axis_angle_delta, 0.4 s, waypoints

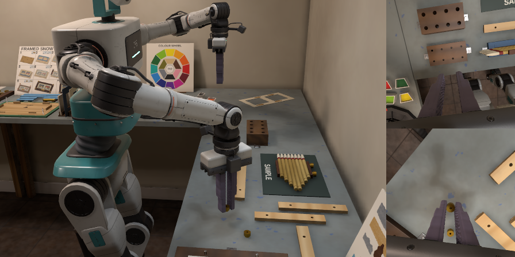R 440 -315 51, 0 1 -100, 84 54 1, 17. L 408 269 250, 0 0 -100, -4 -100 0, 24. Base. Camera 447 -1201 628, -9 92 -37, 100 9 -3

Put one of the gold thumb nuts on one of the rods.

right position: -0.6 8.5 3.5; rotation: -0.01 0.01 1.00 24.6; gripper: 0.0
left position: 0.0 0.0 0.0
base: 0.0 0.0 0.0
